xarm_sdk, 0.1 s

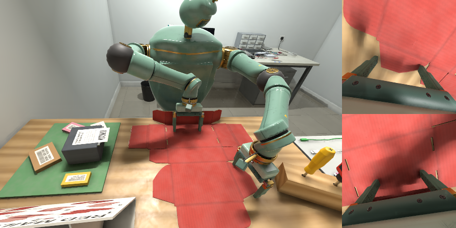R 412 -12 17, 25 0 -97, -1 -100 0, 109. L 671 148 17, -4 1 -100, -98 -17 4, 110. Base. Camera 946 -166 498, -80 11 -59, 9 99 5
right.set_servo_cartesian([412.2, -12.2, 16.7, -180.0, -14.2, -0.5])
right.set_gripper_position(845)
left.set_servo_cartesian([671.3, 148.2, 17.3, 177.9, 1.0, -80.1])
left.set_gripper_position(849)
base.move(0.0, 0.0, 0.0)

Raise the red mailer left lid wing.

right.set_servo_cartesian([411.9, -13.4, 5.3, -180.2, -13.7, -0.4])
right.set_gripper_position(850)
left.set_servo_cartesian([667.1, 146.3, 14.6, 177.8, 1.0, -80.1])
base.move(0.0, 0.1, 0.0)
